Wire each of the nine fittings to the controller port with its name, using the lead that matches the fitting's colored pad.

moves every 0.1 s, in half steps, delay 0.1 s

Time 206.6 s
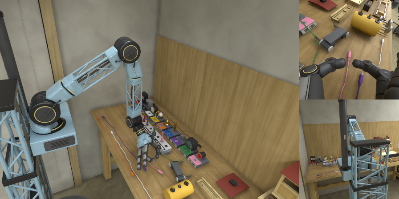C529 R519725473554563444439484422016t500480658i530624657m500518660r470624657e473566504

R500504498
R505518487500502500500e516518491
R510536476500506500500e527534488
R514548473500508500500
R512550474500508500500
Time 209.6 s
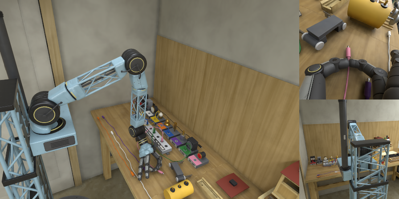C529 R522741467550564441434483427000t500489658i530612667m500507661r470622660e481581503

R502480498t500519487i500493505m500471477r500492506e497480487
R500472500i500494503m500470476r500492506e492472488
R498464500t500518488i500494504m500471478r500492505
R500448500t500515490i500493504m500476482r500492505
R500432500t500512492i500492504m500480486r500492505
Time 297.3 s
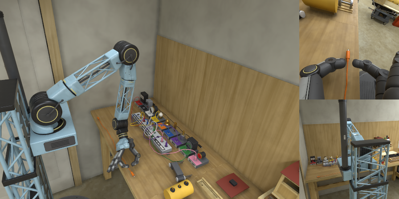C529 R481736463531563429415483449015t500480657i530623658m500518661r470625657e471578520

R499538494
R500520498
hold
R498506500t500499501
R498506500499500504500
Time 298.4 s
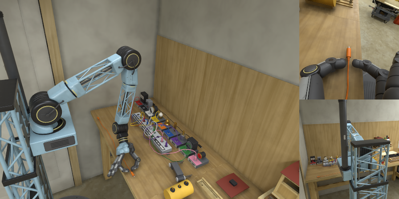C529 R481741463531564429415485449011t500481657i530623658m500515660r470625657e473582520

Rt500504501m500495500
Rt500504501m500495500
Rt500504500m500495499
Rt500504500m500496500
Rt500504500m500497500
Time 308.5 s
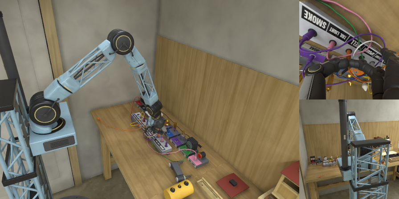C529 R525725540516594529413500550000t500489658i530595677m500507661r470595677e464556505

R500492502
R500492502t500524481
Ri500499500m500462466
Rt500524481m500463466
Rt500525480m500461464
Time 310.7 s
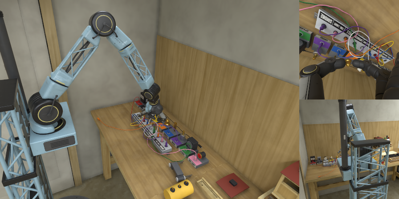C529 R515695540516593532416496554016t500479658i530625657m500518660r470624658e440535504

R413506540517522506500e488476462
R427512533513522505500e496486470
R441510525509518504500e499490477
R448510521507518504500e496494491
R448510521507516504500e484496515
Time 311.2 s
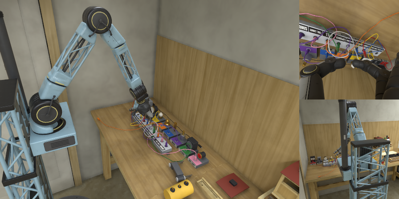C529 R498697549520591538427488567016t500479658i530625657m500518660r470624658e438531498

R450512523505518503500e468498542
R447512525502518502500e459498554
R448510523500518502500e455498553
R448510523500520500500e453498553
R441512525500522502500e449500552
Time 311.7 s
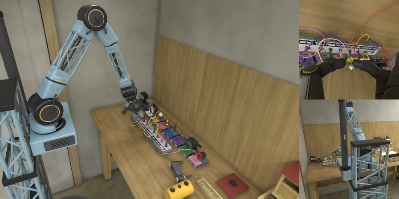C529 R485699554524590536439485578016t500479658i530625657m500518660r470624658e428530510

R433514532497526503500e445502551
R425516534495528505500e439502552
R418518537492532508500e437504553
R415518538491534514500e442504546
R418516537492534519500
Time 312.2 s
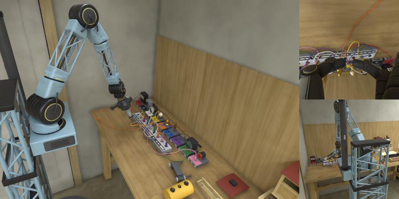C529 R466704563526593525463486592016t500479658i530625657m500518660r470624658e413531522

R427514533493530521500
R436514528496530526500
R443512526500528529500
R450512523502526529500
R454510520504524530500
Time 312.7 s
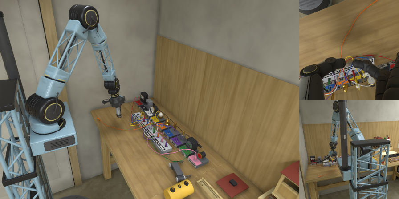C529 R449707570512598517491484598016t500479658i530625657m500518660r470624658e419532521

R459510519505522530500
R463508518508520528500
R465506517508520528500
R465508517509520531500
R465508517509520533500
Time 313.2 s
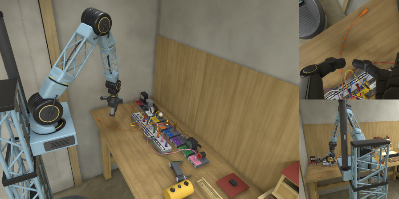C529 R438709575492597521514480597016t500479658i530625657m500518660r470624658e438537511

R466510515511522533500
R463508516513522534500
R463508516515522532500
R465510517515520532500
R463510516515520532500
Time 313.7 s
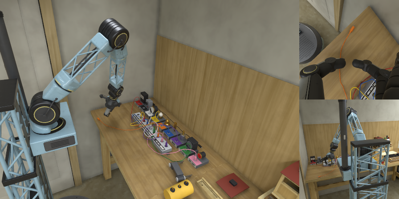C529 R427712579471590533537478590016t500479658i530625657m500518660r470624658e462550498

R463512516517520533500
R463512516517522533500
R466514515518520531500
R465514517516518528500
R465518517517518526500
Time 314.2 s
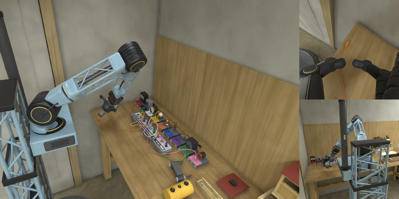C529 R417715584456575550557480580016t500479658i530625657m500518660r470624658e485576483

R461524518515518526500
R459532517513516524500
R466542515509510514500
R479548510
R491534504
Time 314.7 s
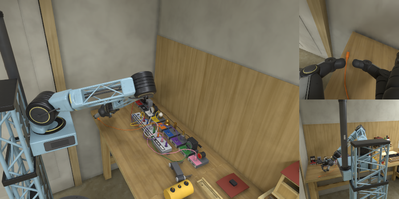C529 R408723588452563560568484572016t500479658i530625657m500518660r470624658e497605476

R498516500
hold
hold
hold
R495518511500506500500e499516520
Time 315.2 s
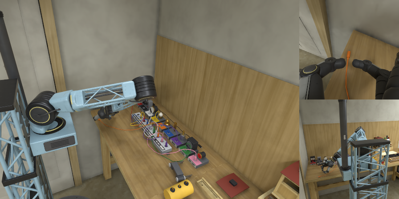C529 R408725588452563561568483571016t500479658i530625657m500518660r470624658e497608476

R489538522500510500500e503538533
R485550529500514500500
R490550524500514500500
R493546515500510500500
R496540509
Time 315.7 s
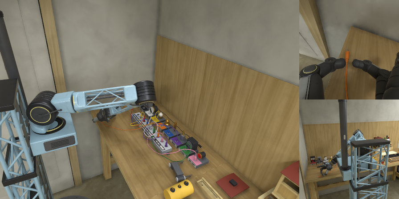C529 R406736594457563565575484565016t500479658i530625657m500518660r470624658e498620484

R499532506
R500526502
R500514498
R500506498
hold
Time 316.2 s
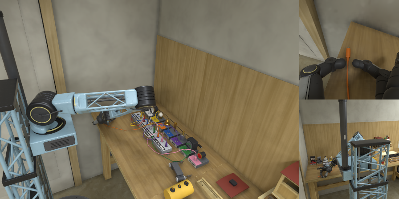C529 R405741594458563565575484564015t500480657i530625657m500518660r470624658e498625485

hold
Rm500498500
Rt500503501m500495500
Rm500495500
Rt500503501m500495500
Rt500503501m500495500
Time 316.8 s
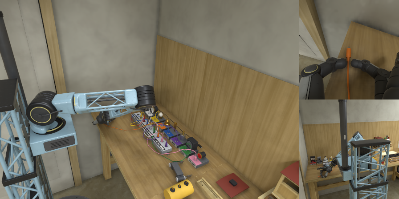C529 R405741594458563565575484564007t500483657i530625657m500513660r470624658e498625485

Rt500503501m500495500
Rt500503501m500495500
Rt500504501
Rt500504500
Rt500504500m500498499
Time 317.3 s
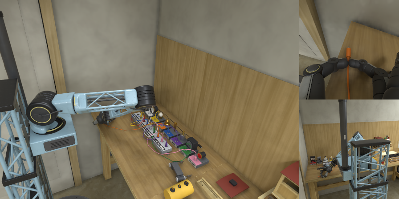C529 R405741594458563565575484564000t500486658i530625657m500508661r470624658e498625485

R502504502t500499500m500499499
Rt500502498i500498502m500494496r500499500
Ri500497503r500499501
Rr500499501
R502502500t500503499m500494497
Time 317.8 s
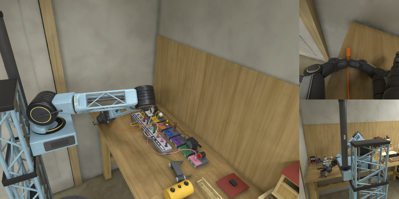C529 R405741594458563565575484564000t500487657i530622659m500507660r470621660e498625485

R502496500i500498501m500493497r500499500
R502490500t500504498i500498501m500493496r500499501
R500482500t500505498i500499501m500492496r500499501
R500476500i500495504m500491495r500496503
R500468500t500506497i500493505r500497502
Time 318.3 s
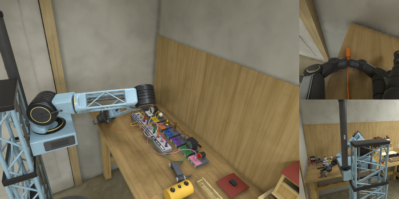C529 R406738594458563565575484564000t500487658i530620661m500506660r470620662e498622485

R500458500i500495504m500490494r500497502
R500442500t500507496i500494504m500489493r500494504
R498434500i500494504m500488493r500492506
R498454500t500508496m500487492r500492505
R500480500i500495503r500493504
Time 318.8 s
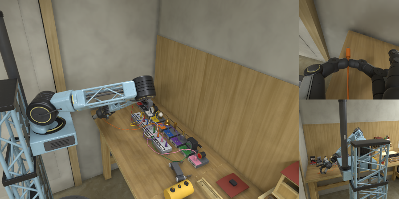C529 R406725594458563565575483564000t500487658i530610668m500506660r470610668e496608484

Rt500509495i500495503m500486491r500495503
Ri500494503m500485490r500495503
Rt500510494i500495503r500495503
R504486501501498496500i500495502m500483489r500495503
R510458500500496492500i500496502r500496502
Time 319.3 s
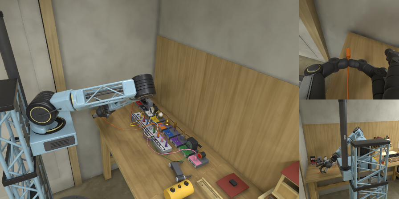C529 R406724594458563565575483564000t500487658i530602673m500506660r470602673e496607484

R517440498502492482500t500511493i500496502m500482488r500496502
R521442497502486472500i500497502m500481487r500496502
R527452498502482466500t500512493i500496502r500496502
R533454497502482466500m500480486
R540456495502484466500m500481487
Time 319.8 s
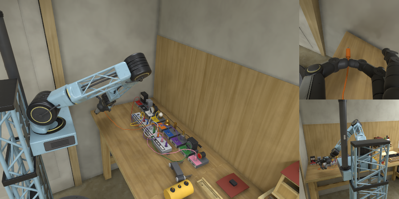C529 R412711594467571562561466572000t500488658i530597675m500506661r470597675e485577488

R550460489502486464500r500498501
R556464488503486462500i500499501
R560468487501486461500t500514491m500477484
R567472485500486463500t500513492i500498501m500479485r500499500
R571476484498486463500
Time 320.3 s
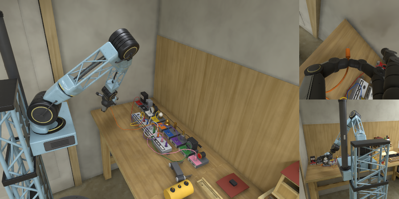C529 R427702590483578560537449577000t500488658i530595676m500506661r470595676e468553490

R576482482498484465500r500499500
R578484483498484465500
R580488481498484465500t500516490m500475482
R580488481496484464500t500517489i500501499m500473480r500501500
R580490483494482464500t500517488i500502499m500473479r500502499
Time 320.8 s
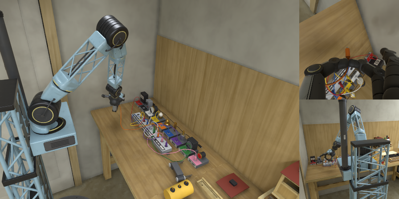C529 R447699586499582558508443582000t500488658i530594677m500506661r470594676e455541491

R582490484494482464500t500518488i500504498m500472478r500503499
R582492482493482466500t500518487i500505498m500471477r500504498
R582492482492482465500t500519487i500505498r500505498
R582494482489480467500m500470476
R582494484489480467500t500520486m500469475
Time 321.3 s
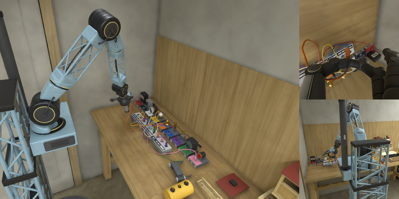C529 R468697581514583554477450583000t500488658i530600674m500506661r470600674e447535495

R584496482489480467500
R588494481489480467500m500468474
R588496481487480468500t500521485i500499500m500468473r500499500
R593498480484480470500m500467472
R595504479484480470500t500522484r500499500
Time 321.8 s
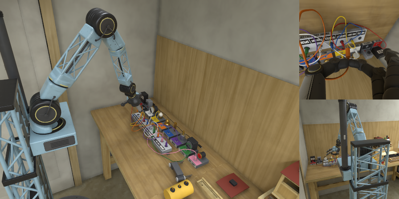C529 R491696576527583549450469581000t500488658i530599674m500506661r470600674e443535500

R601508478484482470500i500499500m500466471r500499501e503518531
R603520478484482472500t500522483i500499501m500465470e512528538
R603534480483484476500t500523483i500499501m500465469r500498501e522538546
R595548489482486479500i500498501m500464469e529550554
R582562500485488484500t500523482m500464468r500498501e534560559
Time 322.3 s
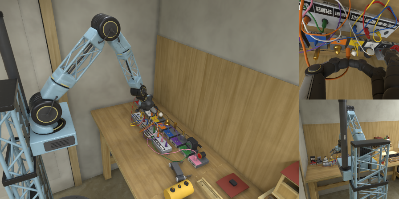C529 R517702572538582543433493574000t500489659i530598675m500506661r470598675e448543508

R565568511488490489500t500524481m500463467e535566555
R552566516i500499501m500463466r500498501e537562545
R539556517i500499501
R529546515i500498501
R520532511r500499500
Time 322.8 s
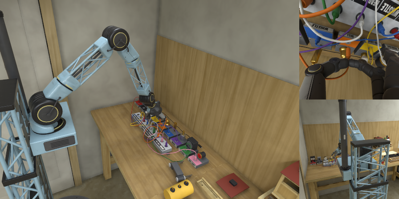C529 R530717575540583540429500571000t500489659i530596676m500506661r470596676e458557517

R509516506t500523483i500498500m500465470r500498501
Rt500520485i500497501m500468474r500497501
Rt500517488i500493503m500472479r500493503
Rt500514491m500477484
Rt500513492i500498501m500479486r500498501
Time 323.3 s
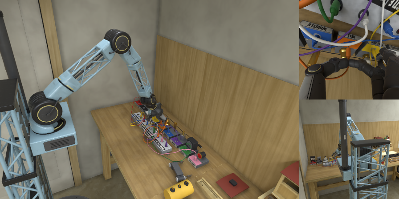C529 R531719576540582540429500571000t500488659i530589679m500506662r470590678e459559518

Ri500503499m500479485r500502499
Rt500513491i500504498r500504498
Ri500504498
Rr500503499
Ri500502499
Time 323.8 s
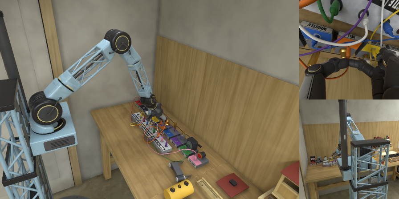C529 R531719576540582540429500571000t500488659i530593677m500506662r470593677e459559518

hold
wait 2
R505496505
R510492510
hold
hold
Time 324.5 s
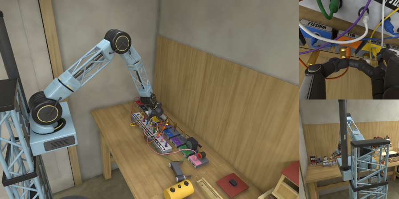C529 R532718577540582540429500571000t500488659i530594676m500506662r470594677e459559518

hold
hold
R500502500502500498500
R495516497508500494500
R492530492511500488500
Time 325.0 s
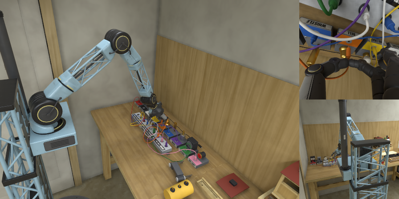C529 R532719577541581542430499571000t500488659i530594676m500506662r470594677e459560519

R495530497509500490500t500514490m500477483
R503518503t500517488i500501500m500474480
R509512506i500499500r500499500
R508512508t500513491i500498501m500479485r500498501
R503512505t500515490i500499500m500475482r500499500
